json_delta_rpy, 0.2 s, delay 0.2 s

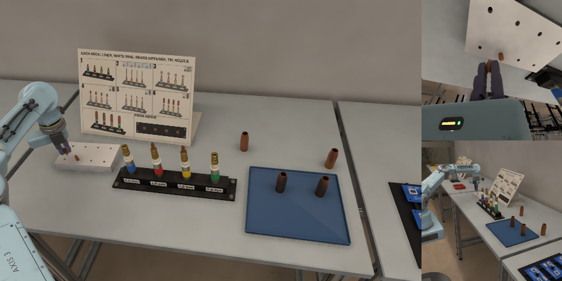R 646 335 81, 0 0 -100, 50 -86 0, 9. Base. Camera 48 -173 717, 71 6 -70, 6 -100 -3

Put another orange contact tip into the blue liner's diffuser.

{"arm": {"position": {"x": -8.3, "y": -38.9, "z": 24.1}, "grip": 0.00}}
